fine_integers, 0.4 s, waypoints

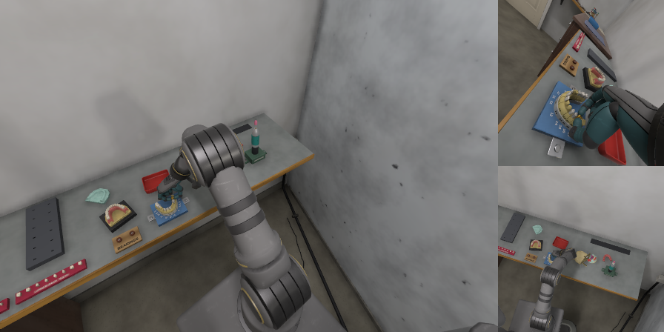R 509 39 37, 0 0 -100, 39 92 0, 2, tips 15 28 90, 15 47 92, 5 37 56. Base. Head -39 48. Camera 1 109 688, 52 -43 -74, -63 -78 0
50895,3861,3709,-6166,-30783,-60,164,1462,2764,9029,1545,4717,9183,540,3659,5569,0,0,0,-6823,8303

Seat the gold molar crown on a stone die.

50899,3861,3706,-6340,-30733,-12,874,1456,2381,9020,1448,5355,9178,539,3659,5769,-11,27,0,-6815,8301
